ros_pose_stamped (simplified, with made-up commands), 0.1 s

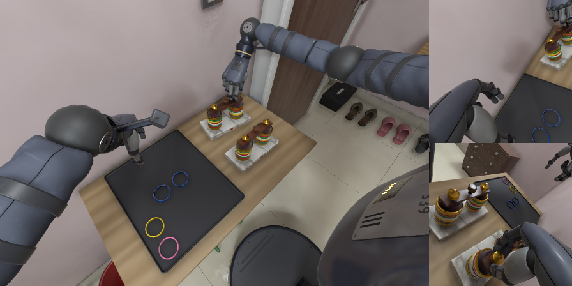R 606 -213 133, 0 -1 -100, -31 95 -1, 21, tips 15 28 125, 24 63 126, 6 64 126, -10 40 66, -22 39 59. L 540 199 252, 0 0 -100, -90 43 0, 64, tips 15 -7 124, 24 -86 126, 6 -86 126, -10 -40 66, -21 -38 59. Base. Camera 209 222 645, 45 -35 -82, -65 -76 -3
right_pose: {position: {x: 0.6057, y: -0.2132, z: 0.1328}, orientation: {x: 0.157, y: -0.988, z: 0.003, w: 0.001}}
right_gripper: {position: 0.0208}
right_thumb: {thumb_x: 0.0148, thumb_y: 0.0280, thumb_z: 0.1249}
right_index: {index_x: 0.0237, index_y: 0.0633, index_z: 0.1258}
right_middle: {middle_x: 0.0065, middle_y: 0.0642, middle_z: 0.1258}
right_ring: {ring_x: -0.0100, ring_y: 0.0400, ring_z: 0.0656}
right_little: {little_x: -0.0216, little_y: 0.0387, little_z: 0.0594}
left_pose: {position: {x: 0.5397, y: 0.1994, z: 0.2524}, orientation: {x: 0.535, y: -0.845, z: 0.001, w: 0.000}}
left_gripper: {position: 0.0643}
left_thumb: {thumb_x: 0.0148, thumb_y: -0.0070, thumb_z: 0.1245}
left_index: {index_x: 0.0235, index_y: -0.0863, index_z: 0.1256}
left_middle: {middle_x: 0.0063, middle_y: -0.0862, middle_z: 0.1257}
left_ring: {ring_x: -0.0098, ring_y: -0.0402, ring_z: 0.0657}
left_little: {little_x: -0.0212, little_y: -0.0385, little_z: 0.0591}
base: {forward: 0.0000, left: 0.0000, turn_left: 0.000}

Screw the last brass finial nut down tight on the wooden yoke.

right_pose: {position: {x: 0.6057, y: -0.2135, z: 0.1327}, orientation: {x: 0.157, y: -0.988, z: 0.003, w: 0.001}}
right_gripper: {position: 0.0040}
right_thumb: {thumb_x: 0.0148, thumb_y: 0.0290, thumb_z: 0.1249}
right_index: {index_x: 0.0237, index_y: 0.0573, index_z: 0.1258}
right_middle: {middle_x: 0.0065, middle_y: 0.0632, middle_z: 0.1258}
right_ring: {ring_x: -0.0101, ring_y: 0.0400, ring_z: 0.0658}
right_little: {little_x: -0.0214, little_y: 0.0387, little_z: 0.0595}
left_pose: {position: {x: 0.5395, y: 0.1992, z: 0.2522}, orientation: {x: 0.535, y: -0.845, z: 0.001, w: 0.000}}
left_gripper: {position: 0.0642}
left_thumb: {thumb_x: 0.0144, thumb_y: -0.0073, thumb_z: 0.1245}
left_index: {index_x: 0.0235, index_y: -0.0865, index_z: 0.1256}
left_middle: {middle_x: 0.0063, middle_y: -0.0864, middle_z: 0.1258}
left_ring: {ring_x: -0.0102, ring_y: -0.0402, ring_z: 0.0653}
left_little: {little_x: -0.0204, little_y: -0.0386, little_z: 0.0583}
